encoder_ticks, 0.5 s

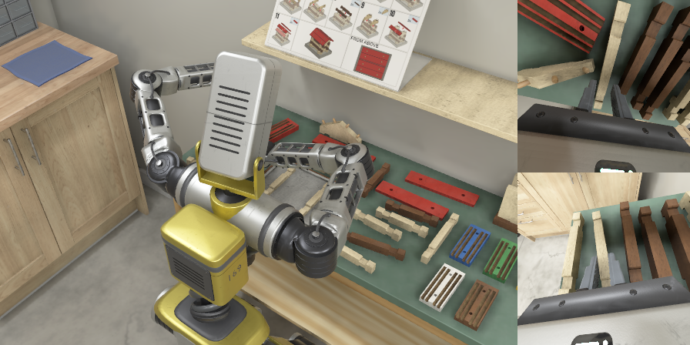R joints 93 -11 -108 87 -86 20 0, 301 292 25, -10 78 -61, 99 13 0, 18. L joints 118 56 -125 87 -74 80 -62, 479 359 55, 0 0 -100, -100 -5 0, 28. Torso joints 330. Base. Camera -650 -665 1198, 57 48 -66, 62 -79 -4
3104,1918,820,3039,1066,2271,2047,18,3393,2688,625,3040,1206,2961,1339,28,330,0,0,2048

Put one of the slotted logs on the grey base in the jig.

3186,2034,852,3178,1092,2321,2092,0,3393,2687,625,3040,1206,2961,1339,28,330,0,0,2048
